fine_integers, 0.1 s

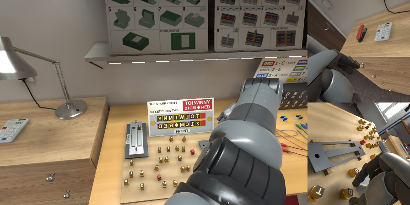R 146 -719 924, 24 1 -97, 34 94 9, 9, tips 16 28 123, 25 64 125, 6 44 75, -13 41 67. L 569 209 1183, 0 0 -100, -100 0 0, 96, tips 17 13 122, 29 -106 123, 6 -107 125, -18 -107 121. Base. Head -51 38. Camera 105 -67 1493, 50 -62 -61, -78 -63 0
14574,-71920,92438,5125,28576,753,914,1648,2840,12308,2508,6432,12473,560,4376,7502,-1313,4051,6685,56906,20876,118270,22198,-22223,-16,9600,1685,1264,12196,2906,-10597,12349,560,-10688,12459,-1799,-10703,12099,0,0,0,-8882,6556

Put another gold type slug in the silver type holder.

14452,-71770,91371,5131,28581,765,950,1657,2797,12306,2493,6473,12473,560,4377,7441,-1317,4050,6695,56901,20826,118286,22198,-22226,-13,9600,1684,1262,12196,2906,-10596,12349,560,-10688,12460,-1799,-10703,12098,2,0,1,-8856,6556
